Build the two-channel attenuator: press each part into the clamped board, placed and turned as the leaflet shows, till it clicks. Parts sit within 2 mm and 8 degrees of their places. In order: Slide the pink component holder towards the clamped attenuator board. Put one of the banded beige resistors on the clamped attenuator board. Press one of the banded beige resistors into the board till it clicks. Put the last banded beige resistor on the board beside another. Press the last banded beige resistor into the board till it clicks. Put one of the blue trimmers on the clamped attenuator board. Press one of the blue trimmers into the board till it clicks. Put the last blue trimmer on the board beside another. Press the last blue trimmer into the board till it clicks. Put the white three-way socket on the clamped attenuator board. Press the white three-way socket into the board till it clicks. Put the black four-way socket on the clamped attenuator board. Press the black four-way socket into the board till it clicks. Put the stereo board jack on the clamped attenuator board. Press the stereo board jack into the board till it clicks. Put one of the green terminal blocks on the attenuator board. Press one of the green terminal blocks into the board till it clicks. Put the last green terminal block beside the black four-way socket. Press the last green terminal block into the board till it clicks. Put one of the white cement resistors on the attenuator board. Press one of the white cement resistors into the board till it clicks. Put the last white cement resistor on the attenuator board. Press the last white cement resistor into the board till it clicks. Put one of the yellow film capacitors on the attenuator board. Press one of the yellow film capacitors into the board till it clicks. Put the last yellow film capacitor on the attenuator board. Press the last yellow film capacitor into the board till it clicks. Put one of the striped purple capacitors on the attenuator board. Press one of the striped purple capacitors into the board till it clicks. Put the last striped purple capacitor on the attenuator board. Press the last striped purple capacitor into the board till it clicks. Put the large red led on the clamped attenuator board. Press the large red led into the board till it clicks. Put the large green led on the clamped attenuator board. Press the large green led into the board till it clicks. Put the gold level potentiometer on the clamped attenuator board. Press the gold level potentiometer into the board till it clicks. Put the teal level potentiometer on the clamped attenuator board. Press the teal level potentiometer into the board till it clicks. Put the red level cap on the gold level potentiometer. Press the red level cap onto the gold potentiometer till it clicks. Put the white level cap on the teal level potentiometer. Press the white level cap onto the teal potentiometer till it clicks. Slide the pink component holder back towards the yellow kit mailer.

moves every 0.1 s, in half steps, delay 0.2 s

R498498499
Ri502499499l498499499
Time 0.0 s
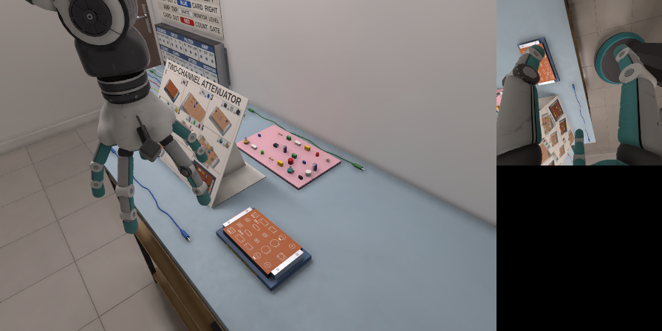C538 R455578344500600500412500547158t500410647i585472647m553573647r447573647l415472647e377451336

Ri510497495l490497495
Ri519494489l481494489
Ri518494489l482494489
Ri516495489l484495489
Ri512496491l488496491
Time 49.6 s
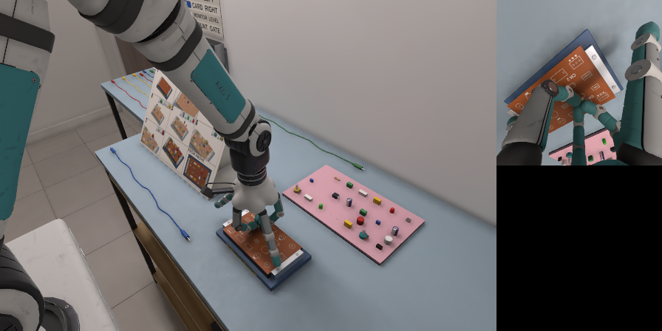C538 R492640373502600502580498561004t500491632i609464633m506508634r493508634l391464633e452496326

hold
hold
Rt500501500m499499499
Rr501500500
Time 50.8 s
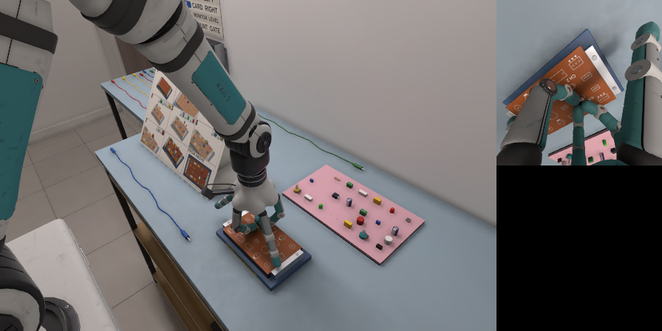C538 R492641373502600502580498561009t500488632i609464633m508509633r491510633l391464633e452496326

hold
R499494497i504499496l496499496
R497490498
R495490497
R498490496
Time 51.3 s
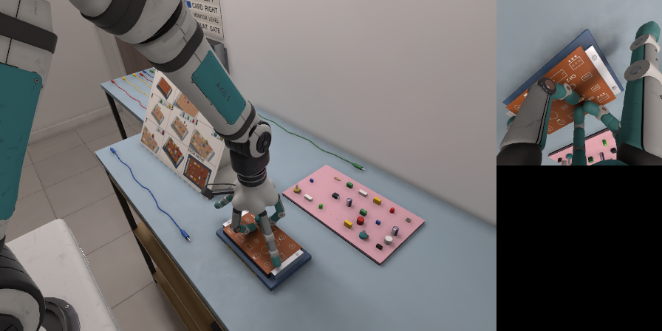C538 R492640373502600502580498561012t500486632i610464632m509511633r492511632l390464632e452495325

R499492497
hold
hold
Rt500501500i503499497m499499500r501499500l497499497
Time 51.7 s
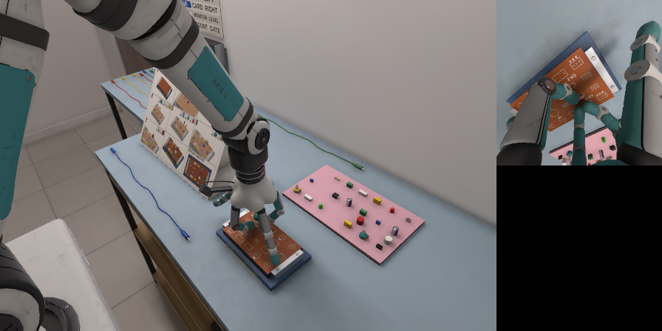C538 R492638373502600502580498561012t500486632i610464632m509511633r492511632l390464632e451495325

R499500497t500505500m497496500r503496500
hold
Rt500505500m497496500r503496500
Rt500505500m496496500r503496500
Rt500505500m495495501r504495501
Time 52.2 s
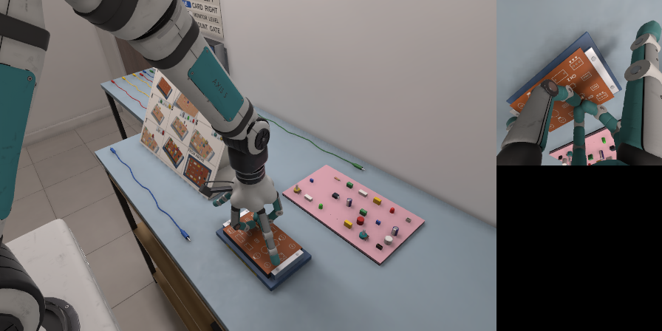C538 R492639373502600502580498561004t500491632i610464632m507508633r493508633l390464632e451495325

Rt500501500m498499499r502499499
Rt500502499i501500499m497498497r503498497l499500499
Rm496498496r504498496
R499504497i500501500l500501500
R499508497t500502499m496498498
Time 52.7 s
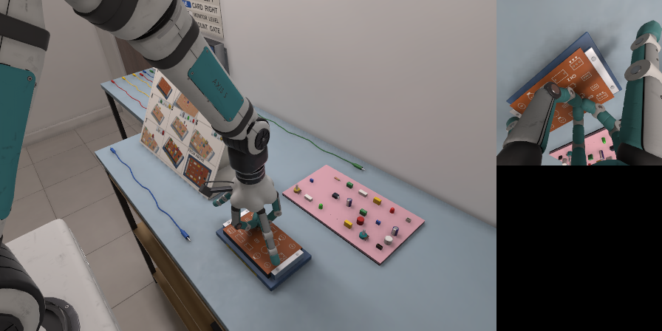C538 R492639373502600502580498561000t500494633i610464632m507506634r493506634l390464632e451495325

R499512497i501500499l499500499
R499514497i502499498r504498498l498499498
R499520497
R499524497
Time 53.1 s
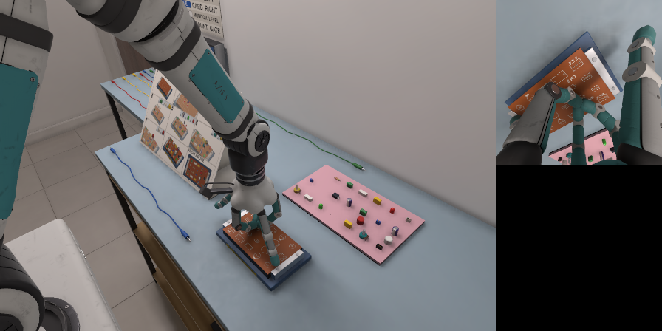C538 R492640373502600502580497561000t500494633i607466635m506505633r493505633l393466635e452495326

hold
R498520496
R498512496
R498502496
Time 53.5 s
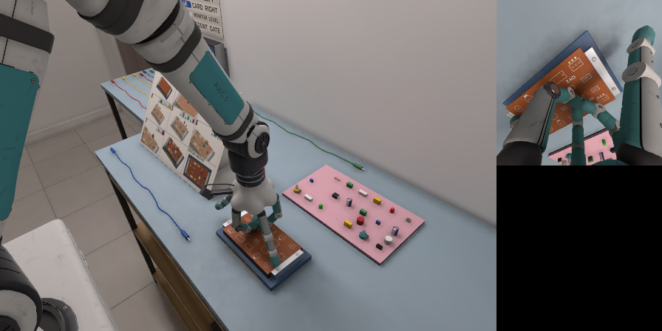C538 R492640373502600502580497560000t500494632i607466635m506504632r493505632l393466635e452496326

R498492496
R499484497i504498497l496498497
R499476497t500499499m498501498r502500498
R500474496t500494499m501504498r499504498
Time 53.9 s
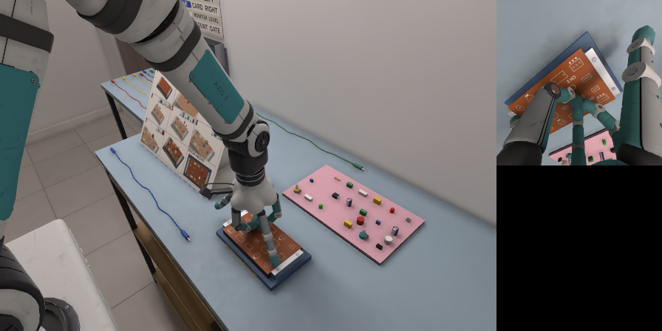C538 R492639373502600502580498561000t500494633i607466635m506505634r494506634l393466635e451495325

R500480496t500491499i504499496m503507498r497507498l496499496
R501488498t500492500
Rr498504500
hold
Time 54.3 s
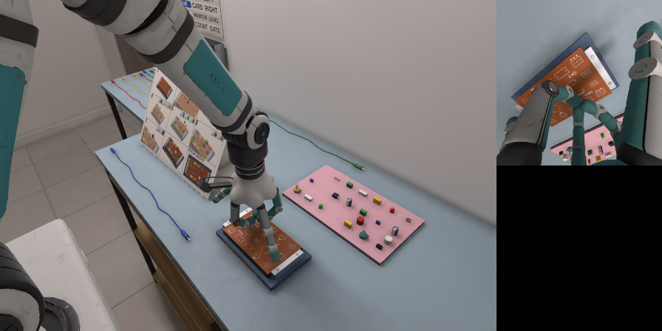C538 R492635373502600502580498561009t500487632i611464631m508510632r492510632l389464631e449493323

R499498497
hold
R501498498
R512498507
R527498518
R543500533
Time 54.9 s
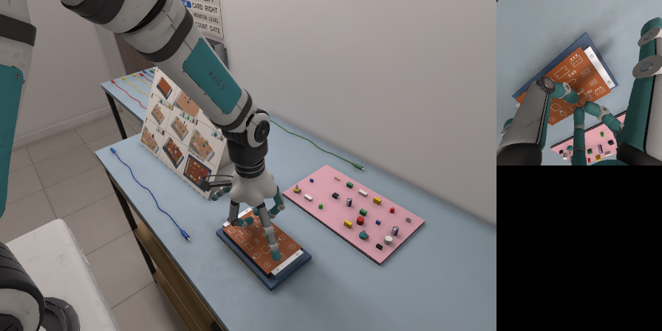C538 R492635374502600502580498561015t500484632i612464629m509512632r491512632l388464629e450493323

R561498545
R579498558500500500500
R592498568
R601498576500498500500
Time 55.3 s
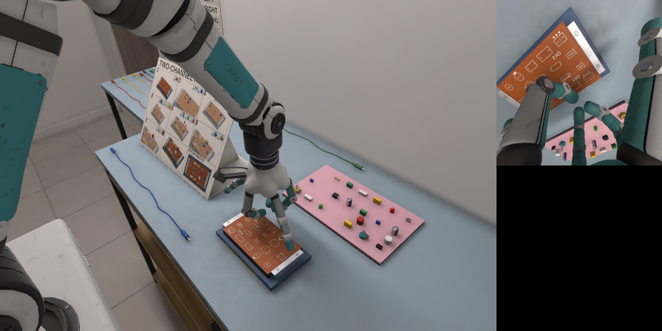C538 R503635382501600501580498561015t500484632i612464629m509512632r491512632l388464629e457500329

R602498579499498502500
R598500574
R594500569
R584500563501500498500
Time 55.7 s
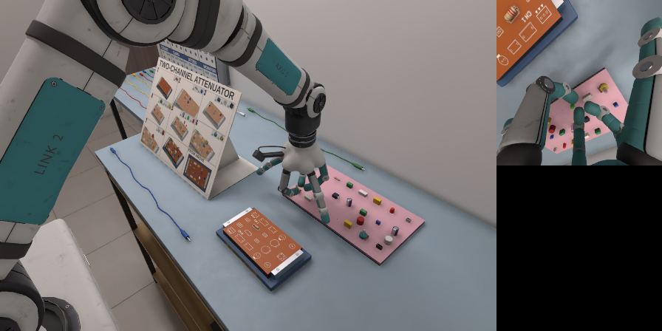C538 R526635400499600500579500561015t500484632i612464629m509512632r491513632l388464629e469516340

R573504557
R561510545
R549514536
R532516521
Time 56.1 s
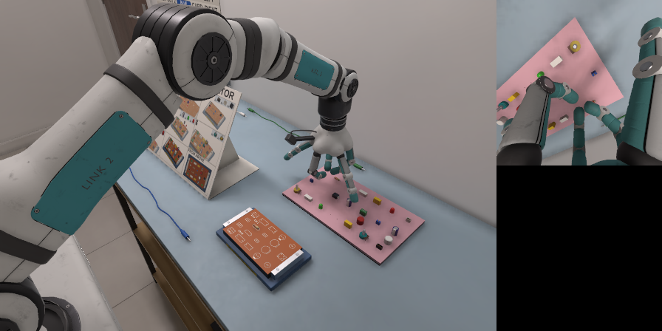C538 R543636413499600499579501561015t500484632i612464629m509512632r491513632l388464629e478536347

R517518510
R507512504
hold
R499498497
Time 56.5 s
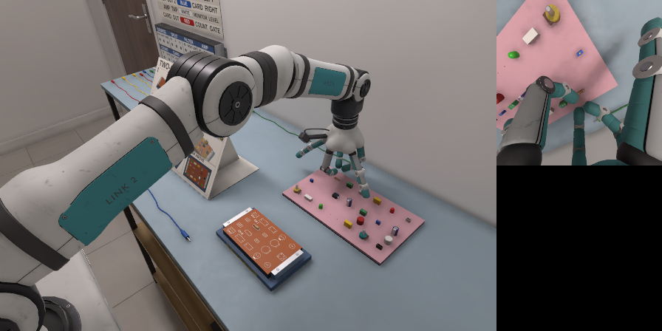C538 R549640418500600500579500561015t500484632i612464629m509512632r491513632l388464629e481547349

hold
hold
R499504497500498500500
R498514499
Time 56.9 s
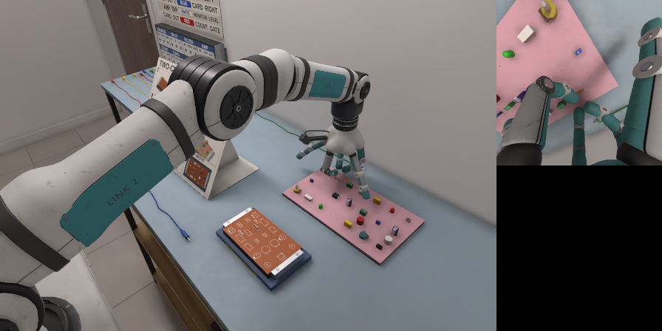C538 R550641418500600500579500561015t500484632i612464629m509512632r491513632l388464629e481546349

R498520499500498500500
R499520497
R498516496
R499510497
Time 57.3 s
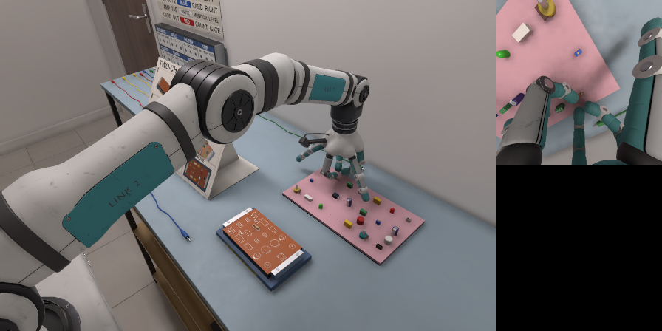C538 R549644418500600500578500563015t500484632i612464629m509512632r491513632l388464629e481549350

R499504497
hold
hold
hold
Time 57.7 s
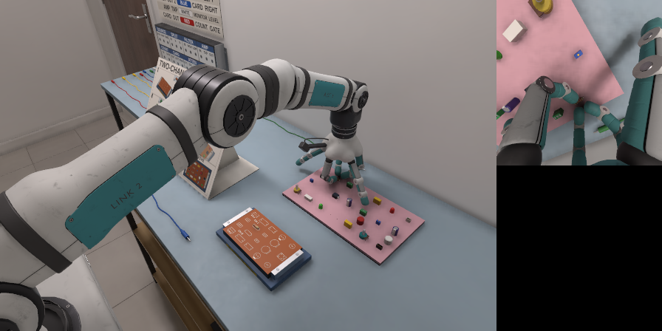C538 R549646418500600500578500563015t500484632i612464629m509512632r491513632l388464629e481550350

Rt500504500m498497500r502497500
Rt500505500m497497500r503496500
Rm497497500
Rt500505500m497496500r503496500
Rt500505500m497496500r503496500
